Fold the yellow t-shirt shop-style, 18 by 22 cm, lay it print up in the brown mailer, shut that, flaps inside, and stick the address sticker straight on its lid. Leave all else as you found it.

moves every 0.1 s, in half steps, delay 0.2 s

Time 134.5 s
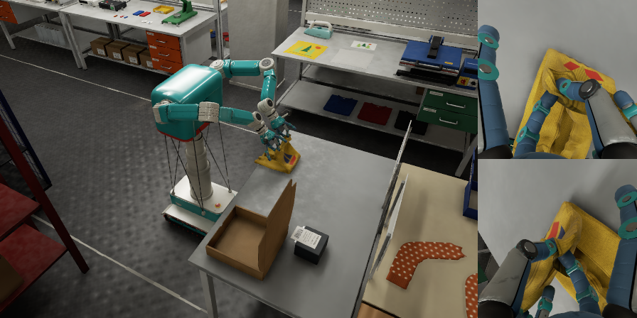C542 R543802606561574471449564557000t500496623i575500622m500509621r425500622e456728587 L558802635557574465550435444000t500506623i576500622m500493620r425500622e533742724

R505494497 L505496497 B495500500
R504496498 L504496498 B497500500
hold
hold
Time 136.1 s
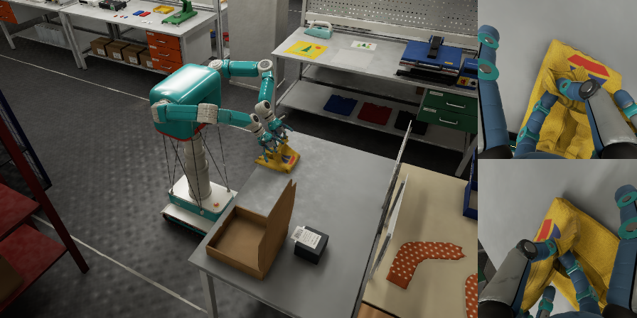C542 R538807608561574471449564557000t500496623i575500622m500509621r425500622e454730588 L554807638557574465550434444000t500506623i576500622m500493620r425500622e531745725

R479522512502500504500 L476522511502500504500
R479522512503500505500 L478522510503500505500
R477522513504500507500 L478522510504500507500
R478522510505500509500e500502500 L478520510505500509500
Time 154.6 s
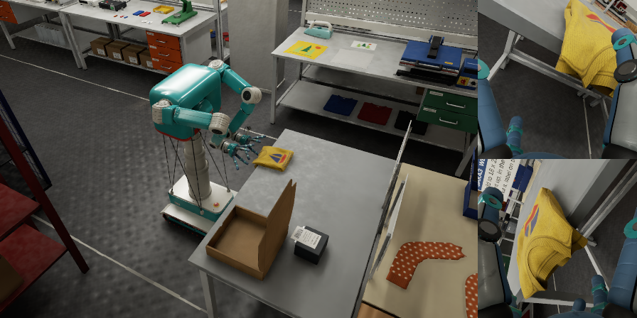C542 R501829624588518456496595531126t500427623i595500609m500573623r408500612e466759608 L519841656585517450502405470126t500573623i596500609m500427623r404500608e508769690

R498498501
Rr496500496
Lr502500502
Lr514500510
Lr518500512
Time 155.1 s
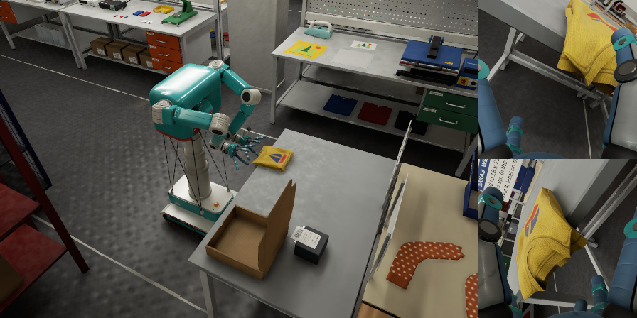C542 R501830624588518456496595531126t500427623i595500610m500573623r408500612e466760608 L519842656585517450502405470126t500573623i596500609m500427623r404500609e508769690

Lr518500511
Lr514500507
Lr511500504
hold
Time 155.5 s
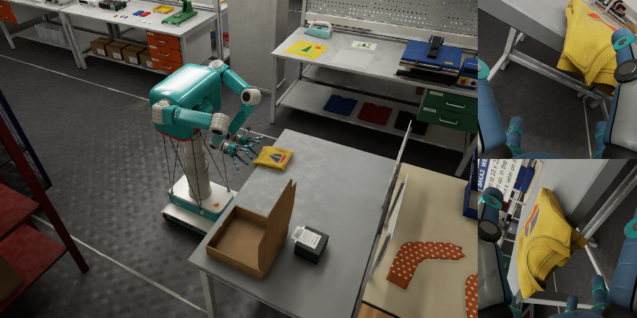C542 R501830624588518456496595531126t500427623i595500610m500573623r408500612e465760608 L519842656585518450502405470126t500573623i596500609m500427623r423500621e508769690

hold
Rr498500498
hold
Rr496500496
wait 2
Rr501500501
Rr509500506
Rr508500506
Rr508500505
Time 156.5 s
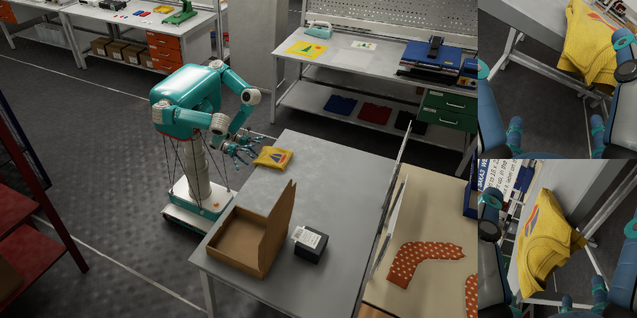C542 R501830624588518456496595531126t500427623i595500610m500573623r409500613e465760608 L519842656585518450502405470126t500573623i596500609m500427623r430500623e508769690

Rr508500504
Rr505500503
Rr506500502
Rr506500502
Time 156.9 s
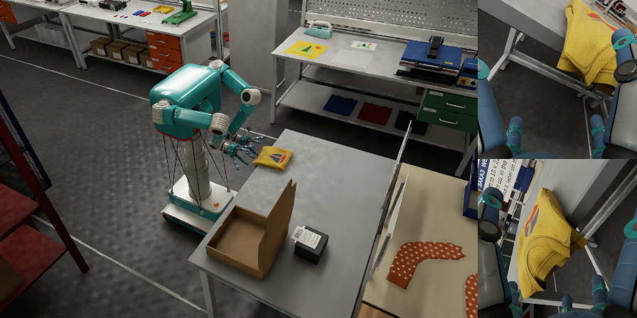C542 R501830624588518456496595531126t500427623i595500610m500573623r420500620e465760608 L519842656585518450502405470126t500573623i596500609m500427623r430500623e508769690

hold
Rr506500502
Rr505500501
hold
hold
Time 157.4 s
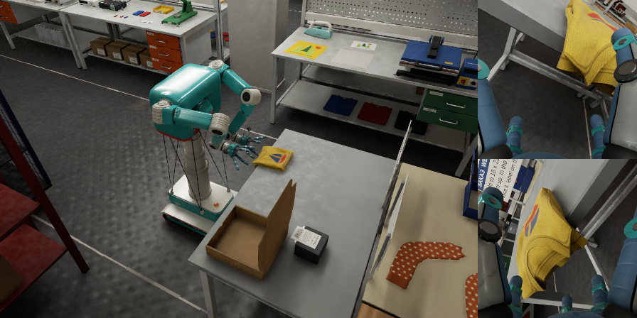C542 R501830624588518456496595531126t500427623i595500610m500573623r428500623e465760608 L519842656585518450502405470126t500573623i596500609m500427623r430500623e508769690

hold
L510494490507502496500
R501498502 L522494479513502491500
R504498503 L532494467517504489500
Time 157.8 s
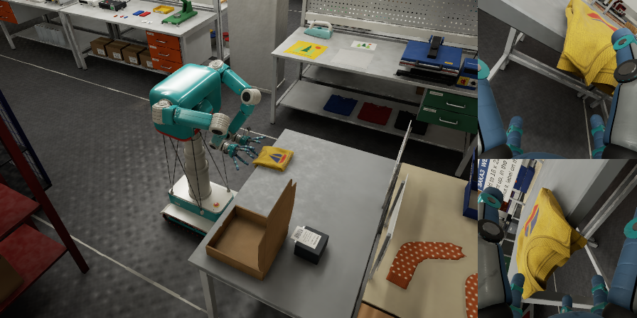C542 R501830624588518456496595531126t500427623i595500610m500573623r431500623e465760608 L520841655585518450501405468126t500573623i596500609m500427623r430500623e508768689

R505500502 L540494460518504490500
R505500502 L542494461512502493500
R507500501 L537496468507502496500
R510500501 L523492480502500499500
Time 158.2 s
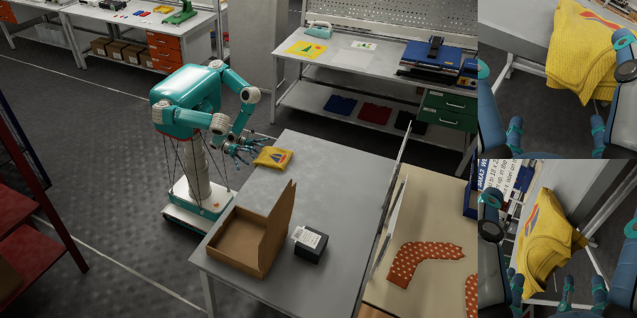C542 R503830624588518456496595531126t500427623i595500610m500573623r431500623e466760609 L528841647585517450493410457126t500573623i596500609m500427623r430500623e507765688

R512500500501498497500 L509486491496500502500
R513500499e502498508 L496484497491498505500
R517500498 L492482502489498506500e502488499
R521498497 L491480505489498506500
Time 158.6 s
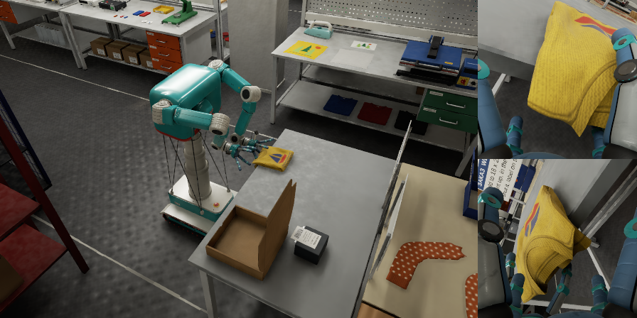C542 R505831624588517456497595531126t500427623i595500610m500573623r431500623e466760609 L531839644585517450494409459126t500573623i596500609m500427623r430500623e508763688

R524498494 L491478505488498507500
R526498493 L491478505489498506500
R525500491e500496500 L495478503491498505500
R523500492e501496506 L494478501493498504500
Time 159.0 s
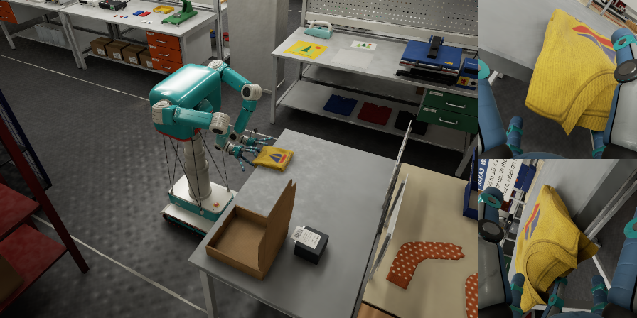C542 R511831623588517456497595531126t500427623i595500610m500573623r431500623e466759609 L529835645585517450499406466126t500573623i596500609m500427623r430500623e509760689

R518500492 L495480503
R511500496 L497488504498500501500
R504498498 L498494501
R500498500
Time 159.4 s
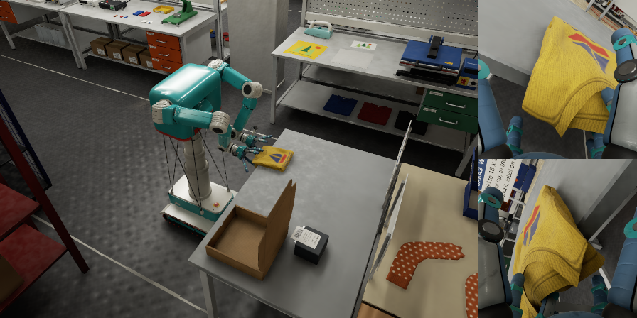C542 R515832621588517456497595531126t500427623i595500610m500573623r431500623e466758610 L529832645585517450502405469126t500573623i596500609m500427623r430500623e510757690

hold
hold
hold
R498496501
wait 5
R494496501 L496502502
R488494502 L493508504
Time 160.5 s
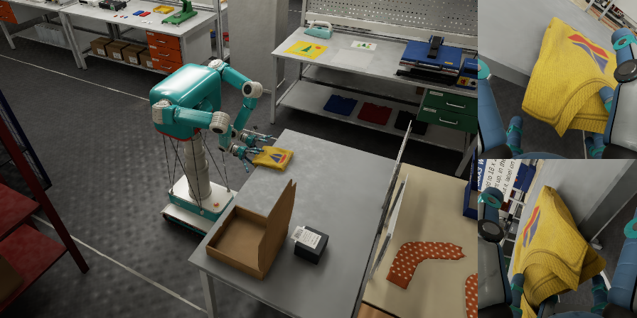C542 R515832621588517456497595531126t500427623i595500610m500573623r431500623e466758610 L528832645585517450502405470126t500573623i596500609m500427623r430500623e510757690

R480490502 L488514507502500499500
R474490503 L485520510504500498500
R470490503 L483522514504502495500
R468492504498502501500 L479524516506502494500
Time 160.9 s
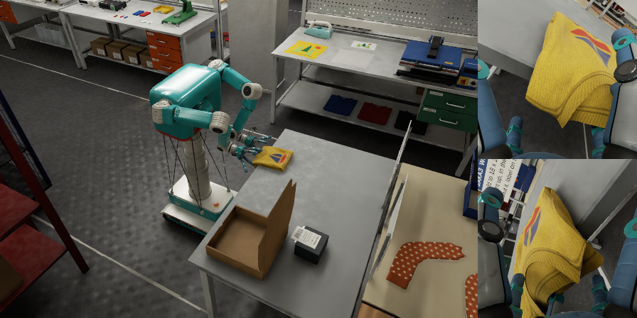C542 R511830621588517457497595531126t500427623i595500610m500573623r431500623e466758609 L526835646585518450501405468126t500573623i596500609m500427623r430500623e509761689

R469492506 L479524516511502494500
R473494506 L481522515512502493500
R480496504 L484518513514502492500
R486498503 L489516509514502492500
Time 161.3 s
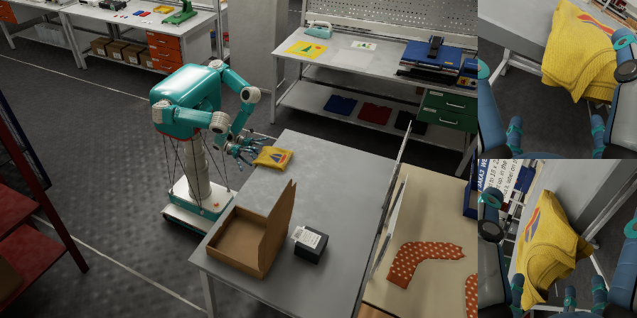C542 R505829622588517456497595530126t500427623i595500610m500573623r431500623e466758609 L522841649585517450496408462126t500573623i596500609m500427623r430500623e506766688

R492498502 L494512506514504492500
L497506504512504493500
hold
L499498498502500499500
